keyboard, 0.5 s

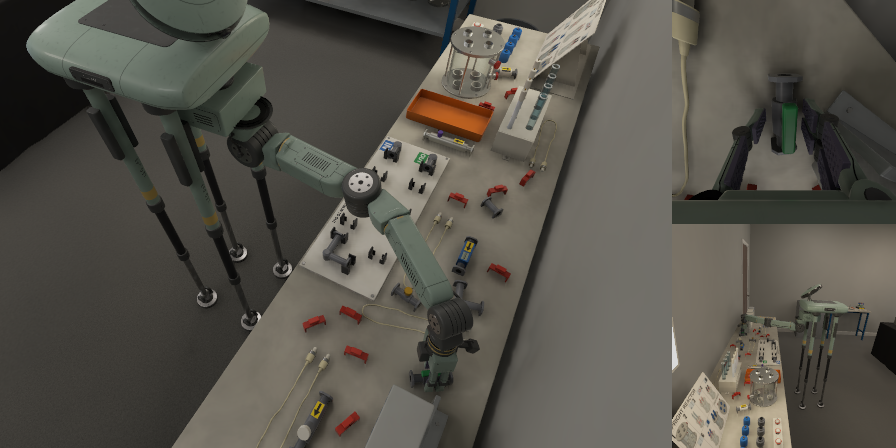R 224 1048 314, 1 99 -15, 7 -15 -99, 46. Base. Camera 1080, 0 81 59, 100 1 0

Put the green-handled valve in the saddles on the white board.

> f4 s1 x46
